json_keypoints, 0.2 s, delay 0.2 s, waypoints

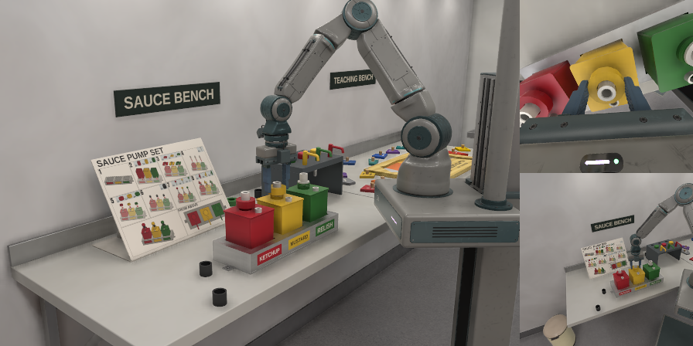R 479 10 174, 0 0 -100, -83 -56 0, 50. Base. Camera 508 1374 564, 1 -97 -25, -100 -1 -1
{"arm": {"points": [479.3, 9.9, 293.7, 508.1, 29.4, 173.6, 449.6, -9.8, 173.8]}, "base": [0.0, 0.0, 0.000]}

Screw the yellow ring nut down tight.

{"arm": {"points": [479.5, 10.0, 294.4, 509.3, 0.4, 174.3, 449.0, 20.1, 174.5]}, "base": [0.0, 0.0, -0.001]}
